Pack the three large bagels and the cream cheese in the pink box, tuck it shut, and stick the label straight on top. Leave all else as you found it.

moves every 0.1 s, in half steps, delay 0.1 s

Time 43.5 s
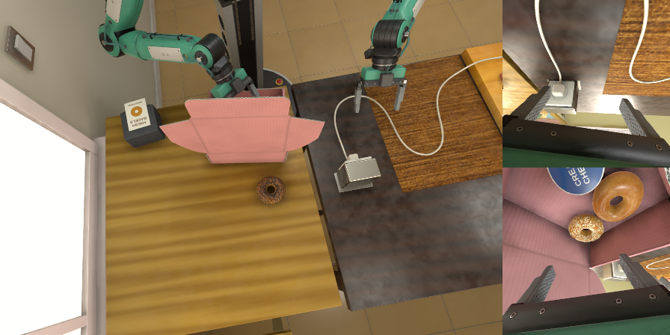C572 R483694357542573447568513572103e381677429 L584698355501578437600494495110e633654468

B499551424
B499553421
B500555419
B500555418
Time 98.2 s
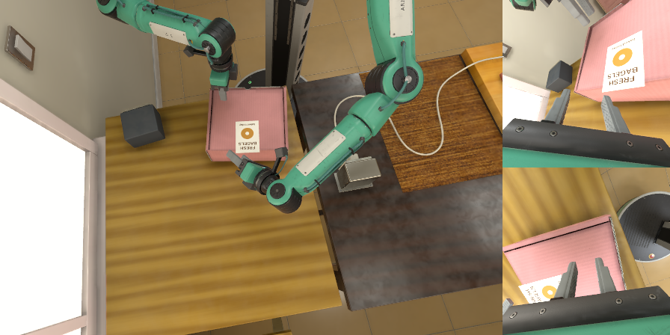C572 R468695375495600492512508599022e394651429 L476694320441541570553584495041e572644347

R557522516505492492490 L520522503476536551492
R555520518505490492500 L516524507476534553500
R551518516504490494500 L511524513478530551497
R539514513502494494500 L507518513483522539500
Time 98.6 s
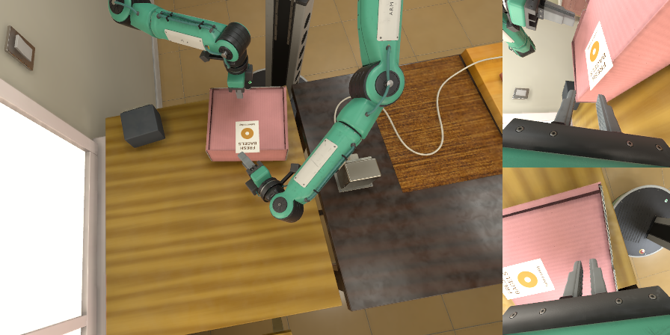C572 R480700378500600496505504600012e401655427 L480699321446532578514595471030e563648348

R525510510502496496500 L503510508488514525500
R514504507 L502504506493508514500
hold
hold
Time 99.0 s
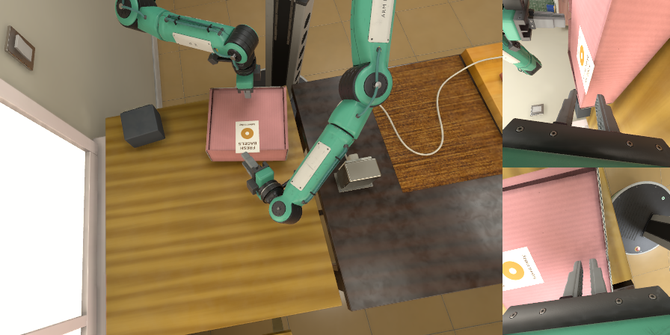C572 R484701379502600497503503600012e404657426 L481701322448529580500594466030e559649349

hold
L500496504500500500500
hold
R496498504
R494498504
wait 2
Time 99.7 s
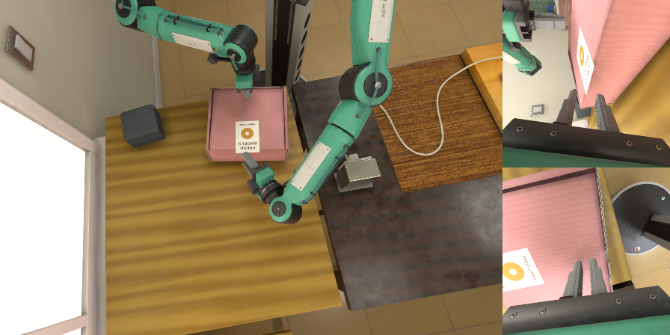C572 R483701379502600497503503600012e403657426 L481701322448529580500594466030e559649349

R500500504
R502504504 L499498510
R502512504 L499500518500500500494
R502520504 L500504526
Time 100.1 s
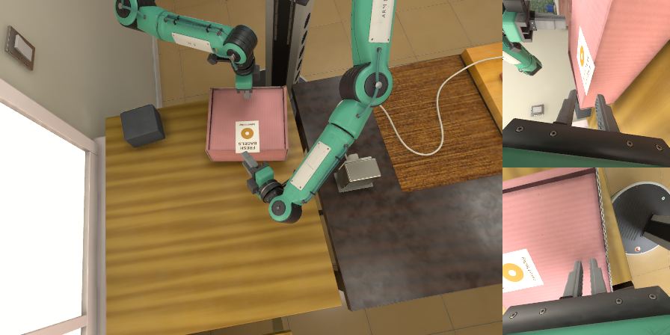C572 R483702379502600497503503600012e403657427 L481701323448529580500594466024e561650349

R502526506 L500504530
R502522506 L500502526
R502514504 L501500520
R500508504 L499500512
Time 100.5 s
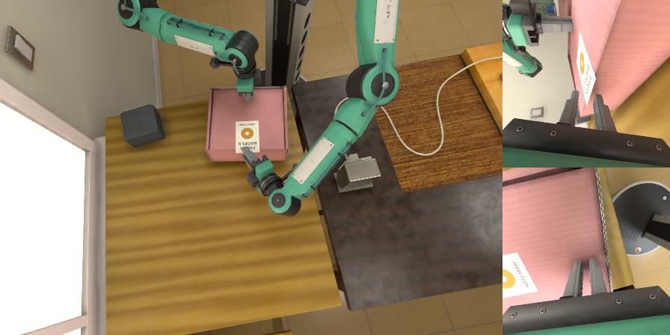C572 R484706379501600497503503600012e404659428 L481703328448529580500594466024e566652351

hold
hold
L500498502
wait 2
L498496504
hold
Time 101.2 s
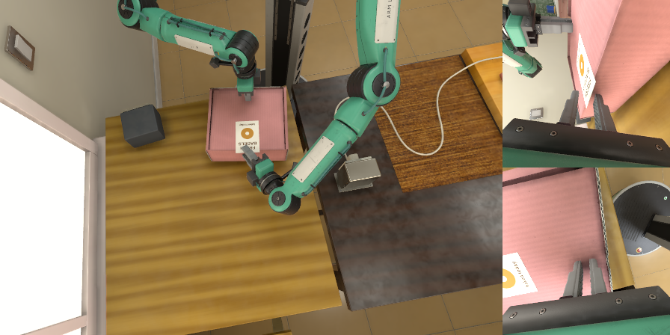C572 R484706379501600497503503600012e404659428 L481703328448529580500594466024e566652351

L498498504
hold
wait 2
L500496504500500500476
hold
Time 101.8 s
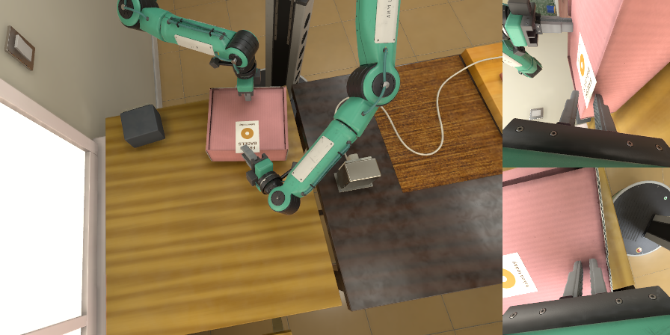C572 R484706379501600497503503600012e404659428 L480703329448529580500594466024e566652351

hold
hold
hold
hold
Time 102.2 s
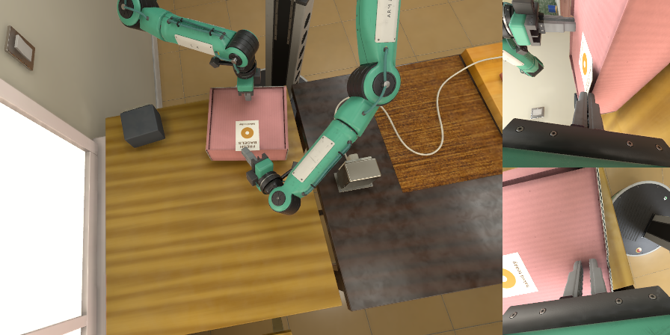C572 R484706380501600497503503600012e404659428 L481702328447528580500594467000e566652351

L500502506496500500500
L500496506
L499486510494500500500e515490493
L499476512
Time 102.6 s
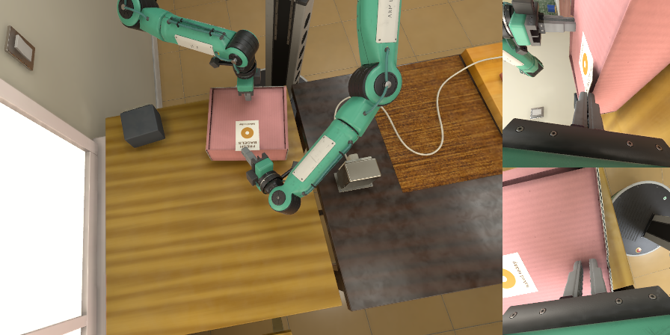C572 R484706380501600497503503600012e404659428 L481701329447529580501594466000e567652351

R500508500 L499470516496502502500
L497466518
L497466518498502500500
L499474518
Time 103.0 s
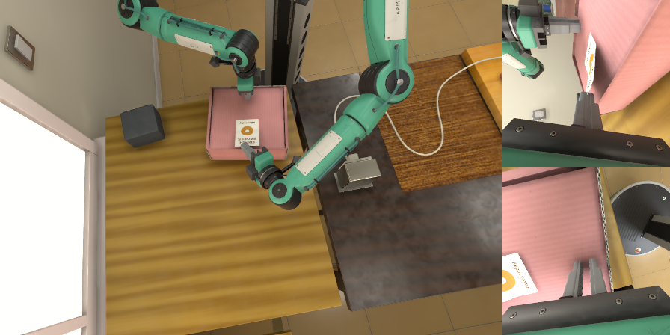C572 R484706380501600498503502600011e404659428 L480695331448532579500593462000e574649350

L499482512
L500486506500500500500
L500490502
R500508502 L500492500
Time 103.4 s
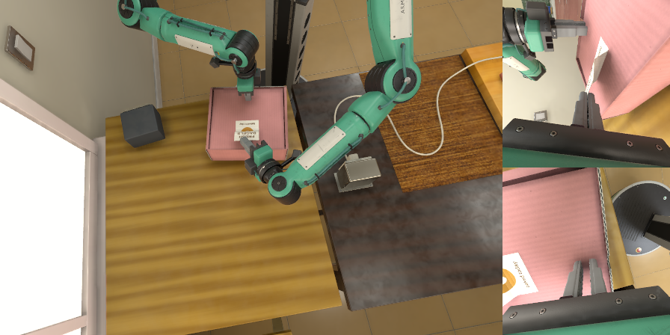C572 R484706379501600497503503600012e404659428 L480693333448533579500592461000e576649350

hold
hold
L500492498
L500490498
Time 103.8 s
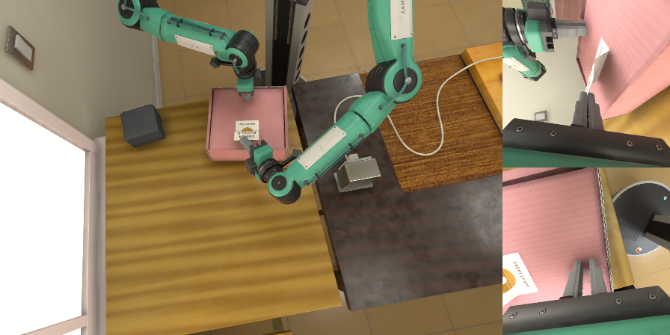C572 R484706379501600497503503600012e404659428 L480692334448533579500592461000e576649350

L500486500
L500488504
L500490502
L500492502
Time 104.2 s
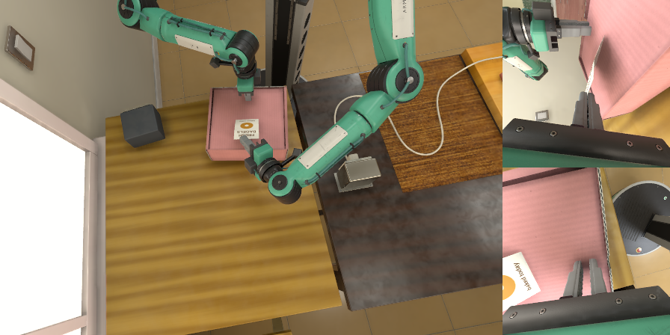C572 R484706379501600497503503600012e404659428 L480690333448533579500592462000e577648350

hold
hold
hold
L500490506
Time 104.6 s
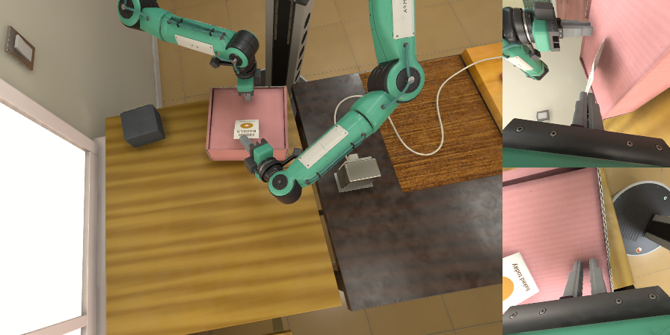C572 R484706379501600497503503600012e404659428 L480689333448533579500592462000e577648350

L499480510
L501470516
L500464526e520488495
L499472538498502500500
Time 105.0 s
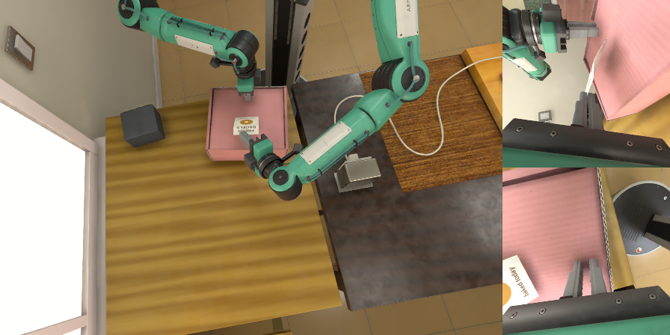C572 R484706379501600497503503600012e404659428 L480684337448533579500592462000e581647350

L499484548496504502500
L500494556496506502500
L498500554496506500500
L499514540496504500500
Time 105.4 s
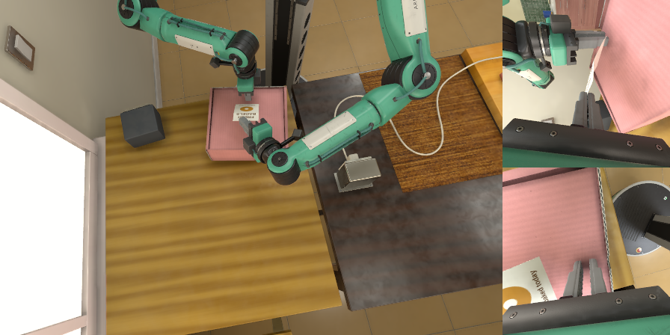C572 R484706379501600497503503600012e404659428 L480682347450535579499591459000e586647351

L500526524
L499532510
L498534500
L498534494
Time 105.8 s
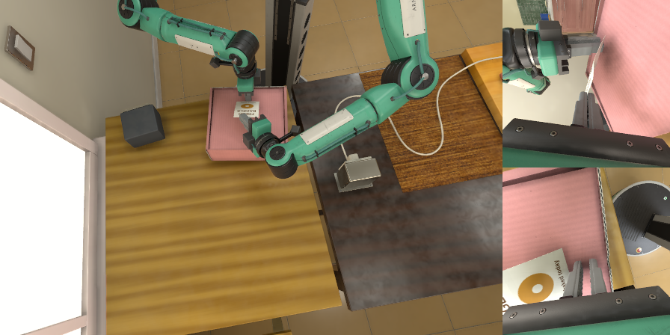C572 R484706379501600497503503600012e404659428 L480689350451536580498591458000e586650353

L499532492e482504499
L499528490
L499524488
L501520492
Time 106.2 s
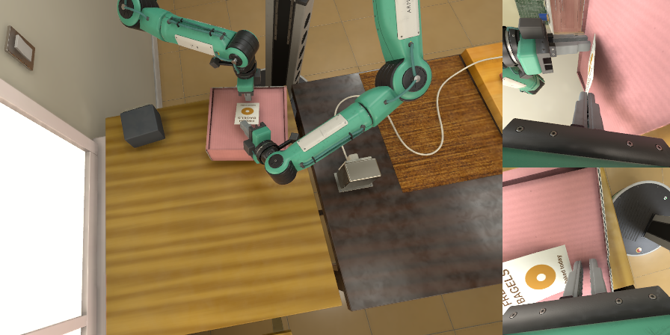C572 R484706379501600497503503600012e404659428 L480695347451536580498591458000e583651353

L500514496
hold
L498500500
hold
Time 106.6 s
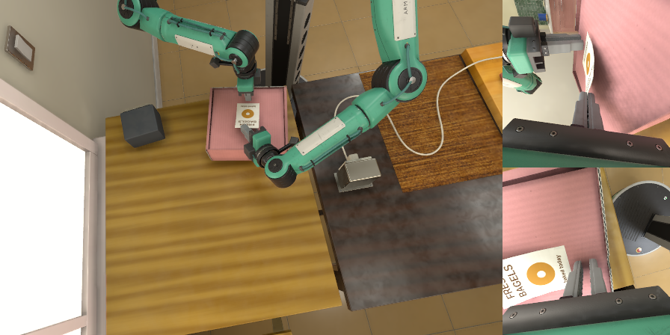C572 R484706379501600497503503600012e404659428 L480698346451536580498591458000e581652353

hold
R500502504
R500496504
R502490504
R502484504
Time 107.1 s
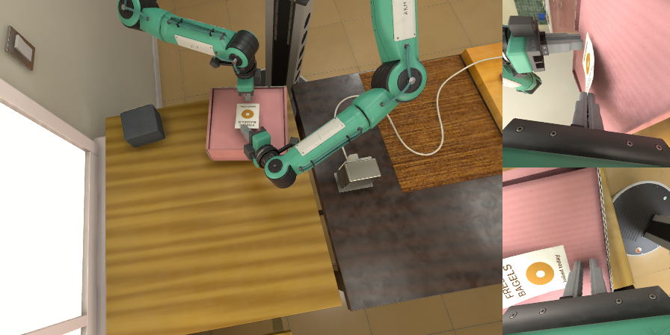C572 R484706379501600497503503600012e404659428 L480698346451536580498591458000e581652353

R500480498
R499480486
R499484462
R498494442
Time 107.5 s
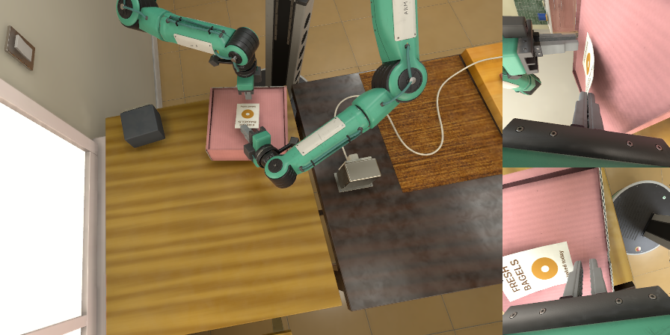C572 R484702377502600497503503600012e405656425 L480697346451536580498591458000e581652353

R497508454
R497522482
R498522498
R500516504
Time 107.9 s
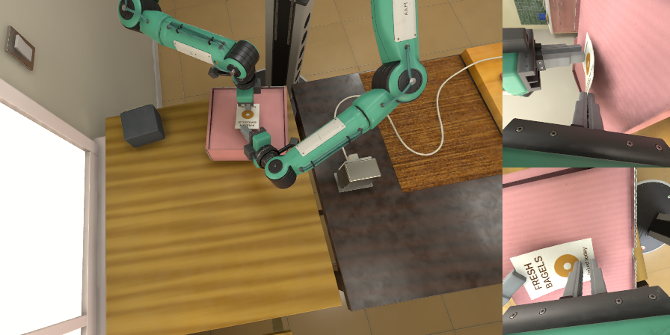C572 R484705369502600498503502600012e407656423 L480698346451536580498591458000e581652353

hold
R500508504
hold
hold
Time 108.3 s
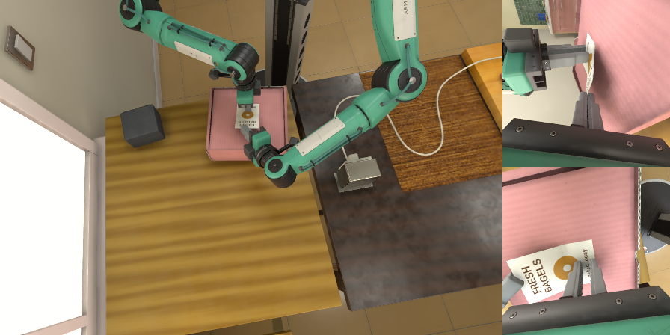C572 R484706369501600497503503600012e407656423 L480698346451536580498591458000e581652353

L500498504500500500514
hold
hold
hold
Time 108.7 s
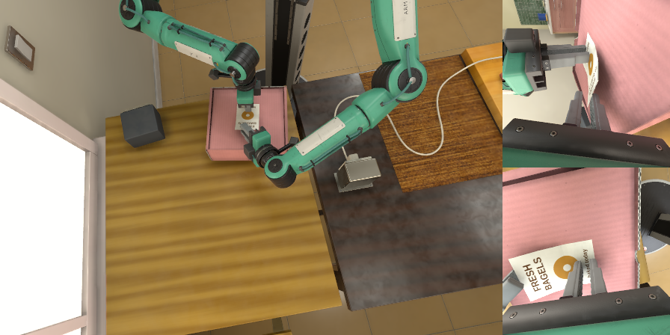C572 R484706369501600497503503600012e407656423 L480698346451536580498591458014e581652353

hold
hold
L498496494
L499492486
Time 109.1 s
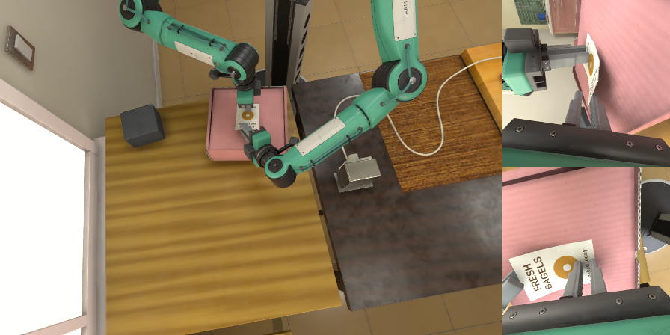C572 R484706369501600497503503600012e407656423 L480698346451536580498591458014e581652353

L500488474
L504486468500500500518
L526484470
L550482477500500500534
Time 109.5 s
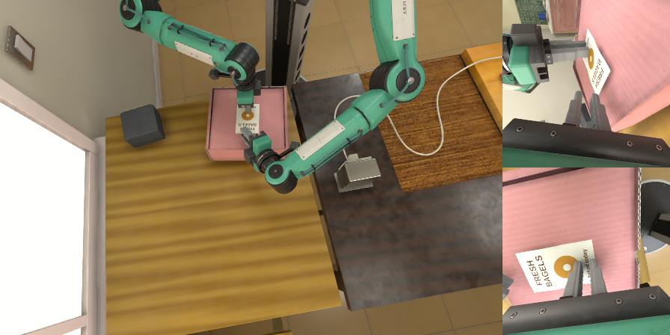C572 R484706369501600497503503600012e407656423 L481695340451536580498591458029e580650351

L567484487
L569484495500500500508e548480501
L552488498
L532492498
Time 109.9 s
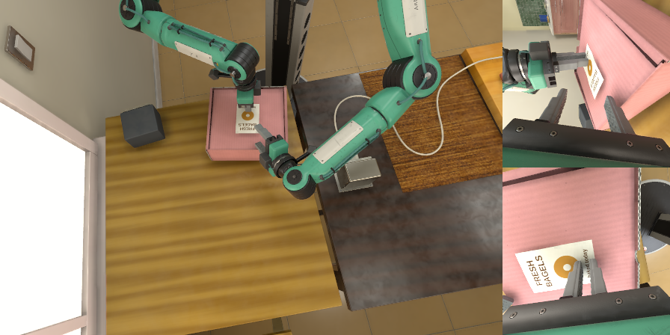C572 R484706369501600497503503600012e407656423 L495692337451536579498591458060e590646352

L516496501
hold
L500498502
hold
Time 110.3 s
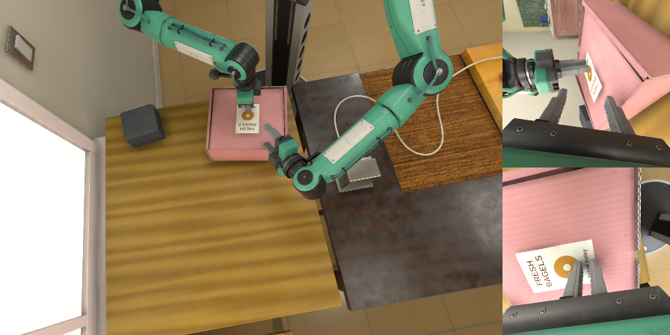C572 R484706369501600497503503600012e407656423 L498692336451536580498591458060e592646352

R500506504
R500502504
R500496504
R500490504
R500484502 L500496504
R500482498 L508488503
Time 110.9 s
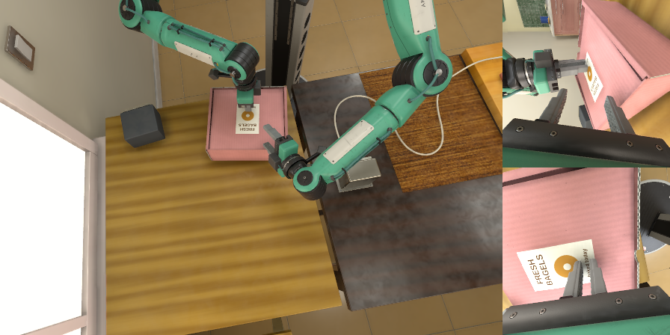C572 R484705368501600497503503600012e407655423 L498692336451535580498591458060e592646352

R499480488 L518478501500500498510
R498486464 L532462500
R498494444 L542450497500500500510
R497510458 L548446495
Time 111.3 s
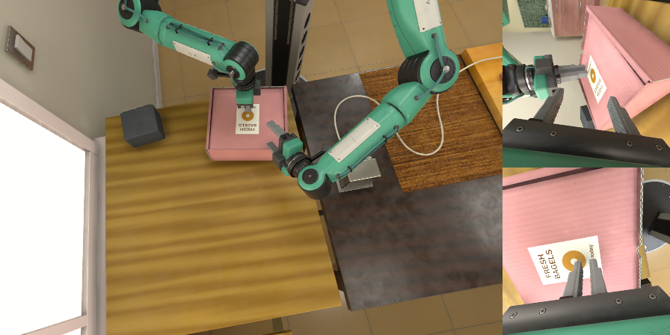C572 R484702363502600497503503600012e410653419 L503686336451536580499591458079e599642353

R499520484 L546448497
R498522500 L536456500
R498514504 L522470503
R498508504 L510484503
